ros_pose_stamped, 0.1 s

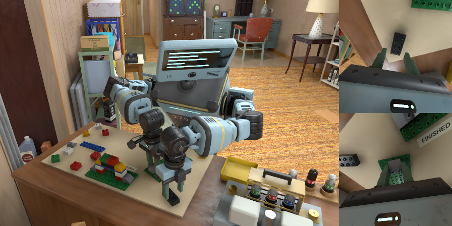R 572 27 50, 0 1 -100, -34 -94 -1, 30. L 668 157 60, -1 -2 -100, -87 49 0, 48. Base. Camera 1234 415 682, -80 -39 -46, -44 90 0
right_pose: {position: {x: 0.5723, y: 0.0270, z: 0.0497}, orientation: {x: -0.985, y: 0.174, z: 0.002, w: 0.003}}
right_gripper: {position: 0.0305}
left_pose: {position: {x: 0.6679, y: 0.1566, z: 0.0600}, orientation: {x: 0.505, y: -0.863, z: 0.005, w: 0.007}}
left_gripper: {position: 0.0480}
base: {forward: 0.0000, left: 0.0000, turn_left: 0.000}

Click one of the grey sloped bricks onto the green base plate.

right_pose: {position: {x: 0.5732, y: 0.0278, z: 0.0477}, orientation: {x: -0.985, y: 0.174, z: 0.002, w: -0.003}}
right_gripper: {position: 0.0000}
left_pose: {position: {x: 0.6679, y: 0.1567, z: 0.0598}, orientation: {x: 0.505, y: -0.863, z: 0.005, w: 0.008}}
base: {forward: 0.0000, left: -0.0001, turn_left: 0.000}
